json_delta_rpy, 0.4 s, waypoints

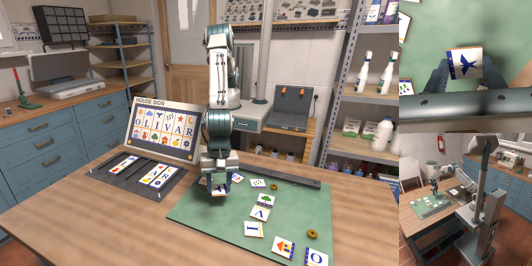R 643 206 76, 0 1 -100, 53 -85 0, 49. Base. Camera 1148 423 531, -79 -44 -43, -47 88 -3

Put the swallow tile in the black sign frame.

{"arm": {"position": {"x": 24.0, "y": -145.8, "z": 0.0}, "rotation": {"roll": -0.4, "pitch": -0.3, "yaw": 21.0}, "grip": 0.35}, "base": {"forward": 0.2, "left": 0.0, "turn_left": 0.0}}
